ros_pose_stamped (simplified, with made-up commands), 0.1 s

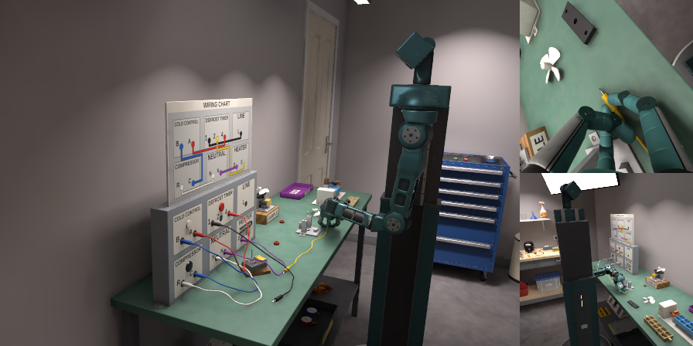R -158 -356 868, -58 -20 -79, 75 26 -61, 20, tips 0 29 106, 10 6 149, -12 7 152. Base. Camera 1639 91 1504, -89 -40 -21, -42 91 3
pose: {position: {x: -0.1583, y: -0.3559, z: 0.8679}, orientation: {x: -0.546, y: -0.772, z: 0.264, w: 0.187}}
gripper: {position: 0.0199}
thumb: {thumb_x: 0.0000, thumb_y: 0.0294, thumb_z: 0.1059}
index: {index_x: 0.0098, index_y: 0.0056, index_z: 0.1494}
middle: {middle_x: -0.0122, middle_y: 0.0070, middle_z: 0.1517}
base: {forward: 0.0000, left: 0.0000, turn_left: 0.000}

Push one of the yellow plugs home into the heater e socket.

pose: {position: {x: -0.1584, y: -0.3553, z: 0.8703}, orientation: {x: -0.546, y: -0.773, z: 0.263, w: 0.188}}
gripper: {position: 0.0046}
thumb: {thumb_x: 0.0000, thumb_y: 0.0293, thumb_z: 0.1060}
index: {index_x: -0.0031, index_y: -0.0008, index_z: 0.1410}
middle: {middle_x: 0.0012, middle_y: 0.0011, middle_z: 0.1446}
base: {forward: 0.0001, left: 0.0000, turn_left: 0.000}
